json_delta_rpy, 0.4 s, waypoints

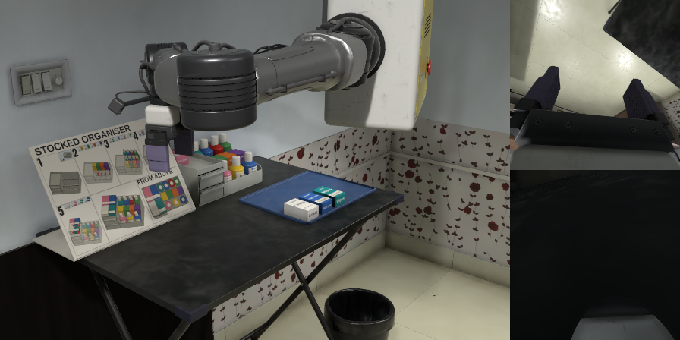R 660 -319 885, 0 0 -100, -39 -92 0, 49. L 331 342 1109, 0 0 -100, 0 -100 0, 94. Base. Camera -176 1343 1467, 31 -89 -33, -95 -32 -1

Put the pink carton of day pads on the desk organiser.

{"right": {"position": {"x": 0.0, "y": 0.3, "z": -0.4}, "rotation": {"roll": -0.1, "pitch": -0.1, "yaw": 0.0}, "grip": 0.69}, "left": {"position": {"x": 0.0, "y": 0.2, "z": 0.0}}}
